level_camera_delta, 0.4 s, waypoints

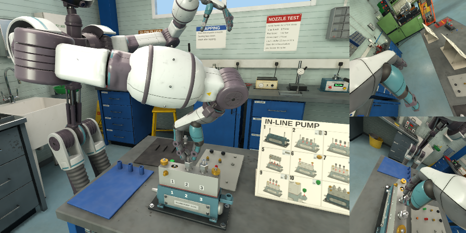R 37 327 596, 1 100 1, -77 0 64, 9, tips 21 43 153, 33 73 155, 9 72 154. L 220 -90 1192, -1 100 0, -99 -1 10, 119, tips 21 14 152, 30 -130 154, 6 -130 154. Base. Camera 540, -1 32 95, 100 3 0

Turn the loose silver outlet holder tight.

R499503499499500501499t500501500i500500500m500500500 L499499499500500500500 B500500500
